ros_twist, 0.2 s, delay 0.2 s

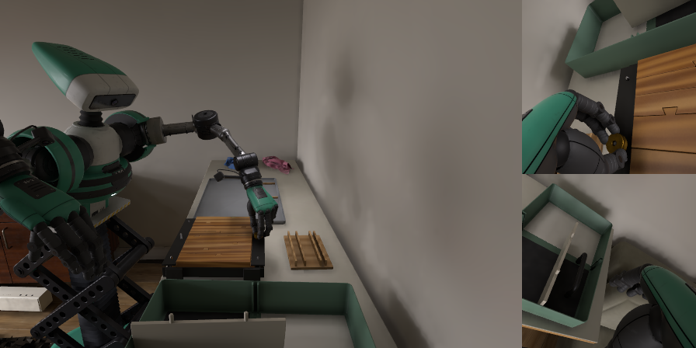R 401 -523 297, -1 0 -100, 100 -2 -1, 96, tips 15 -12 123, 21 106 124, 4 106 125, -13 107 122, -28 104 102. L 610 -37 109, 1 0 -100, -66 75 -1, 16, tips 20 -31 124, 24 -65 125, 6 -61 125, -10 -42 56, -22 -42 51. Base. Camera 766 -884 566, -17 94 -30, 98 18 0

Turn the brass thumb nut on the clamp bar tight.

right_twist: {linear: {x: 0.000, y: 0.000, z: 0.000}, angular: {x: 0.00, y: 0.00, z: 0.00}}
right_gripper: {position: 0.096}
right_thumb: {thumb_x: 0.000, thumb_y: 0.000, thumb_z: 0.000}
right_index: {index_x: 0.000, index_y: 0.000, index_z: 0.000}
right_middle: {middle_x: 0.000, middle_y: 0.000, middle_z: 0.000}
right_ring: {ring_x: 0.000, ring_y: 0.000, ring_z: 0.000}
right_little: {little_x: 0.000, little_y: 0.000, little_z: 0.000}
left_twist: {linear: {x: 0.000, y: 0.000, z: 0.000}, angular: {x: 0.01, y: 0.02, z: -0.43}}
left_gripper: {position: 0.001}
left_thumb: {thumb_x: 0.000, thumb_y: 0.000, thumb_z: 0.000}
left_index: {index_x: 0.000, index_y: 0.000, index_z: 0.000}
left_middle: {middle_x: 0.000, middle_y: 0.000, middle_z: 0.000}
left_ring: {ring_x: 0.000, ring_y: 0.000, ring_z: 0.000}
left_little: {little_x: 0.000, little_y: 0.000, little_z: 0.000}
cmd_vel: {linear: {x: 0.000, y: 0.000}, angular: {z: 0.00}}
